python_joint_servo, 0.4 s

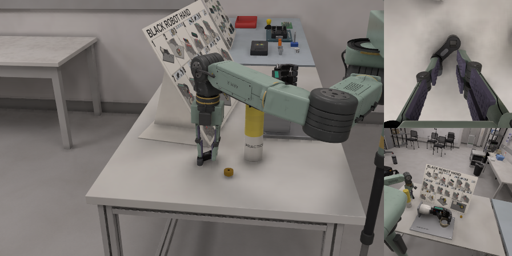R joints -72 96 84 117 83 92 47, 651 99 35, 1 1 -100, -100 5 -1, 28. Torso joints 620. Base. Camera 512 1155 609, 15 -89 -43, -99 -16 -2
arm.servo_j([-1.252, 1.673, 1.467, 2.034, 1.445, 1.614, 0.826])
arm.gripper.move(0.028)
torso.move(0.620)
base.move(0.000, 0.000, 0.000)

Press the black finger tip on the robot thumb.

arm.servo_j([-1.251, 1.679, 1.459, 2.029, 1.432, 1.622, 0.829])
